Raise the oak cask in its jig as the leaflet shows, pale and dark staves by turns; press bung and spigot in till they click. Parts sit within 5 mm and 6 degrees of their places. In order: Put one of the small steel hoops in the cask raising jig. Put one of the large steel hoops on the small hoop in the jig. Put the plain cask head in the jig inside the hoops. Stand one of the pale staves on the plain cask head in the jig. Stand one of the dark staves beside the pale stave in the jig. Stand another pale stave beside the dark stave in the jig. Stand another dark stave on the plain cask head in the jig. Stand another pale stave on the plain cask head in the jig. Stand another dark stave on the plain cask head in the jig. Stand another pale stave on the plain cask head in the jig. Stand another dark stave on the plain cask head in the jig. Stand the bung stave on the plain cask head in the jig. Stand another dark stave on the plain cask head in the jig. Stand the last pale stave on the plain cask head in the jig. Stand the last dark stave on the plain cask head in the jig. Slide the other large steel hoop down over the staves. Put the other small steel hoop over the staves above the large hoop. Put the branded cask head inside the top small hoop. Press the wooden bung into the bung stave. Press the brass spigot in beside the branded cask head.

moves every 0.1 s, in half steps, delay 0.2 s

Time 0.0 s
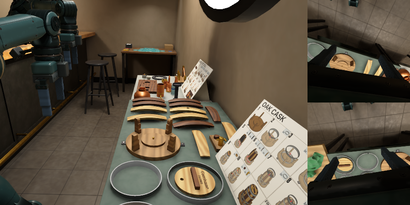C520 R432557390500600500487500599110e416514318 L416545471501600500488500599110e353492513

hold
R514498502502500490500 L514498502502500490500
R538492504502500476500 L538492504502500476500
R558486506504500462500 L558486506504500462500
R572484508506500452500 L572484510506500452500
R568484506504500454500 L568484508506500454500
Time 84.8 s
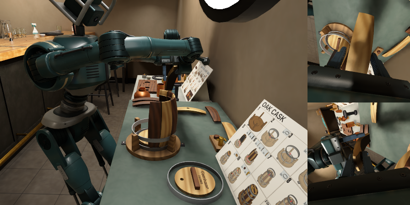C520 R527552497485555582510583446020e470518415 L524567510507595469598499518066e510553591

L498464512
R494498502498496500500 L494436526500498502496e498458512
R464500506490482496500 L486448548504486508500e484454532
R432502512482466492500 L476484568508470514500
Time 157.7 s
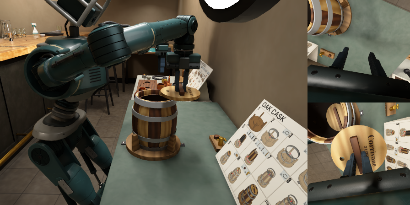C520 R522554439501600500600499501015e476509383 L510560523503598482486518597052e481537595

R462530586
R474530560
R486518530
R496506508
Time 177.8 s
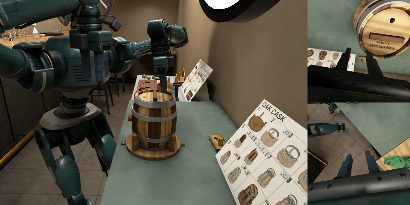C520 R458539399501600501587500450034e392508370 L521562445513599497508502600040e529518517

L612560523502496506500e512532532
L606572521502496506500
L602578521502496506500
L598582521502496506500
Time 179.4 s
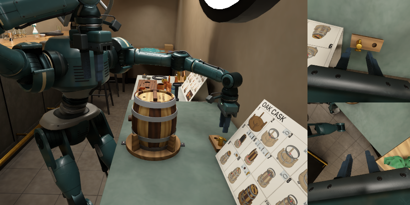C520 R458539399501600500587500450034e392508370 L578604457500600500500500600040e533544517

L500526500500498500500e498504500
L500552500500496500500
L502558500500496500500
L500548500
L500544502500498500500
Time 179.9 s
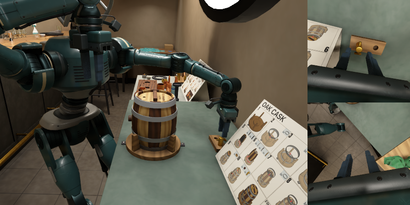C520 R458539399501600501587500450034e392508370 L578613457500600500498500600040e532547515

L500540500
L500526500
L500512500500500500460
hold
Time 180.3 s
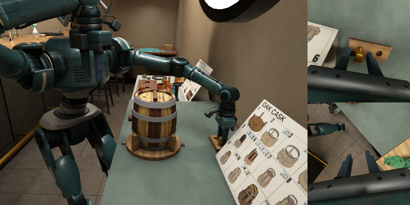C520 R458539399501600500587500450034e392508370 L578621457500600500497500600040e532552514

hold
L500500500
hold
hold
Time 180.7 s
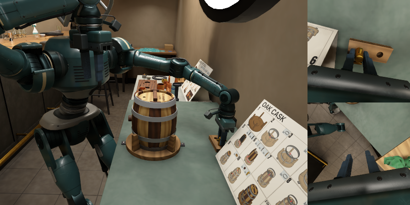C520 R458539399501600500587500450034e392508370 L578622457500600500497500600019e532552514

L500496500
L496468500
L488434500
L466410502e510448544
L442402504e512444552
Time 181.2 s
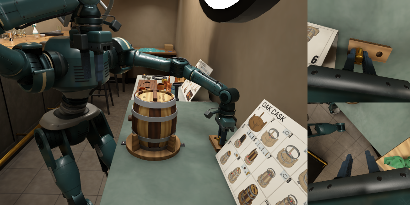C520 R458539399501600501587500450034e392508370 L577615457500600500497500600019e533549517

L428400506e506446552
L426402506
L428402504
L428400504
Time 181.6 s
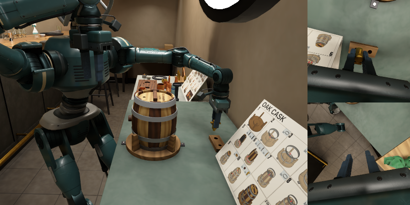C520 R458539399501600501587500450034e392508370 L564596458500600500497500600019e534537527

L426400504
L424400504e492450514
L418406504
L410418506
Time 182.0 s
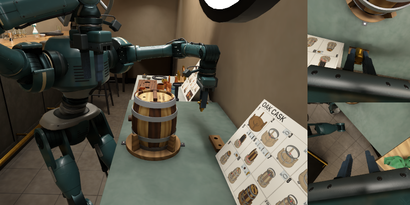C520 R458539399500600501587500450034e392508370 L548574459500600500497500600019e533527532

L396436505500502500500
L386458505
L378478507
L378492505e492474488
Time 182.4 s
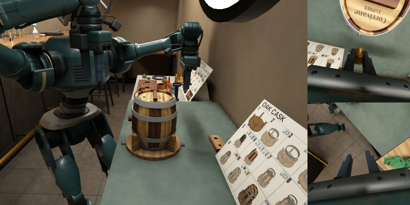C520 R458539399500600501587500450034e392508370 L524557460501600500498500600019e531520532

L382504505
L394512505
L420526504
L452534502
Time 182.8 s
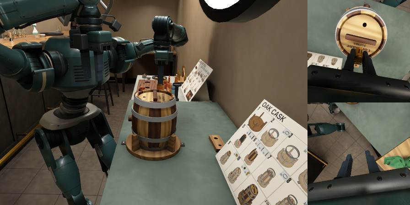C520 R458539399501600501587500450034e392508370 L501557461501600500498500600019e530515528

L478524500
L494508500
hold
hold
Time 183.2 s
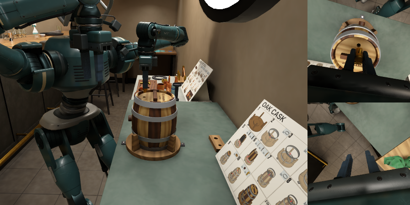C520 R458539399501600501587500450034e392508370 L492562462500600500498500600019e530516526

L498512498
L496522498498500502500
L498520500
L500514500
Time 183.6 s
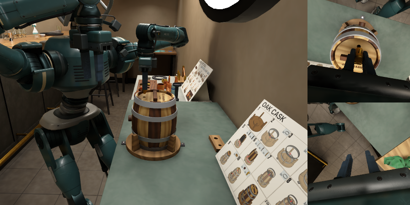C520 R458539399501600501587500450034e392508370 L492565462499600500498500600019e530518526

L500514500
L500514500
L500516500
L500514500
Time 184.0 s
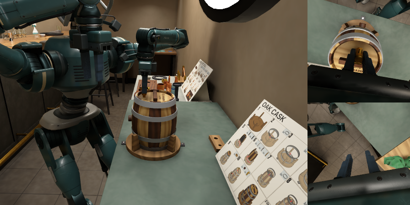C520 R458539399501600501587500450034e392508370 L492568462499600499498501600019e531519526

L500508500
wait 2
L500514500
L500522498
L500530498
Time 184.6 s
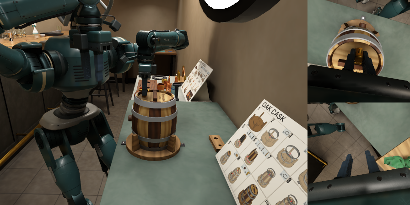C520 R458539399501600500587500450034e392508370 L492569462499600499498501600019e531520526

L498536498
L498538498
hold
hold
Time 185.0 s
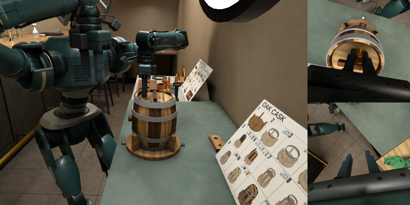C520 R458539399501600500587500450034e392508370 L492570462500600499498501600019e531521526

L500530498
L500520498
L500508498
L500498498
L500488500
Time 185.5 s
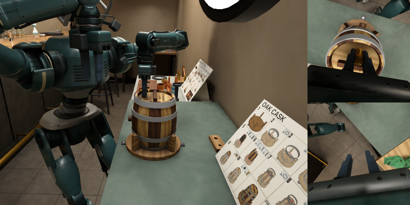C520 R458539399501600500587500450034e392508370 L492570462500600499498501600019e531521526

L500486500
hold
hold
hold
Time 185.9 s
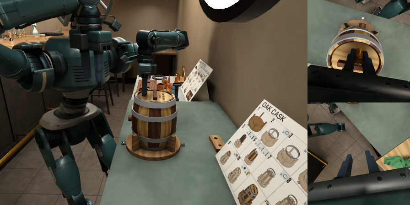C520 R458539399501600500587500450034e392508370 L492569462499600499498501600019e531520526

L500506500
L500514500500500498521
L500512500
hold
hold
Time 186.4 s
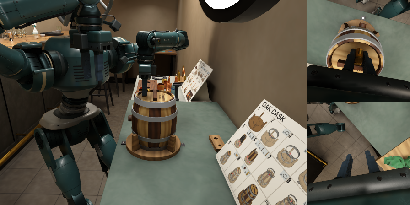C520 R458539399501600500587500450034e392508370 L492570462500600499498501600028e531521526

L500494500
L500466500e494478504
L500432500e488462504
L500406500
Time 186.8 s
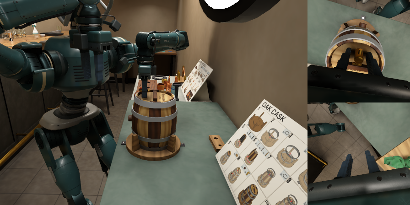C520 R458539399501600500587500450034e392508370 L492569462500600500498500600040e531519526

L500394500
L500390500
L500394500e472442500
L502408500e468438506
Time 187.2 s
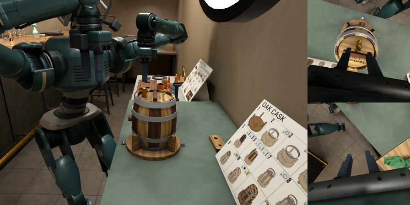C520 R458539399501600500587500450034e392508370 L492548462500600499498501600040e527509526

L500430500e474456504
L500464500
hold
hold
